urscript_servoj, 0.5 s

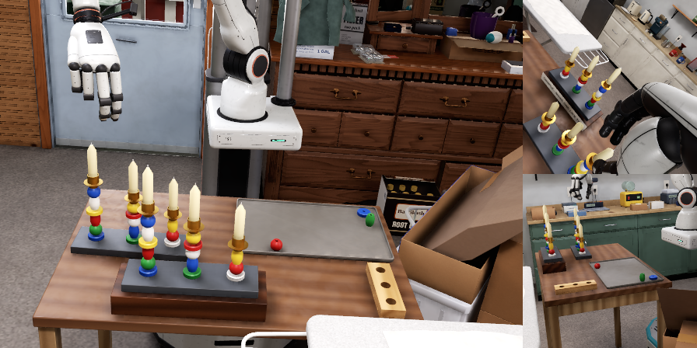R joints 48 23 77 15 78 -96, 576 -378 346, 1 1 -100, 97 26 2, 35, tips 22 38 177, 34 95 178, 9 94 178, -14 57 94, -30 55 84. Torso joints 536. Camera 1935 -219 874, -88 14 -45, 12 99 8
servoj([0.8424, 0.3955, 1.3487, 0.2608, 1.3638, -1.6787])
rq_move(190)
set_thumb([0.022, 0.038, 0.177])
set_index([0.034, 0.095, 0.178])
set_middle([0.009, 0.094, 0.178])
set_ring([-0.014, 0.057, 0.094])
set_little([-0.030, 0.055, 0.084])
set_torso([0.536])

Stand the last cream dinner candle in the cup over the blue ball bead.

halt
